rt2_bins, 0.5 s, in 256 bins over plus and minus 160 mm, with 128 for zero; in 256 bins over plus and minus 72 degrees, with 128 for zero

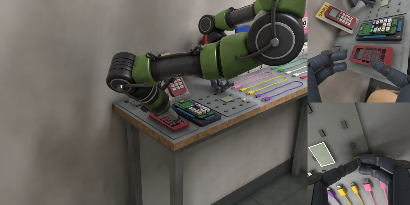R 472 -112 5, -5 1 -100, 97 -25 -5, 2, tips 0 -10 130, 12 12 131, -12 6 130. L 396 221 83, 55 -66 -52, -80 -24 -54, 40, tips 0 29 130, 12 -28 131, -12 -28 131. Base. Camera -349 811 534, 72 -54 -42, -61 -79 -3

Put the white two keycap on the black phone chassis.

0 128 128 143 128 128 128 255 128 127 128 128 128 128 128 128 128 128 128 128 128 128 128 174 128 128 128 128 128 128 128 128 128 128 128 128
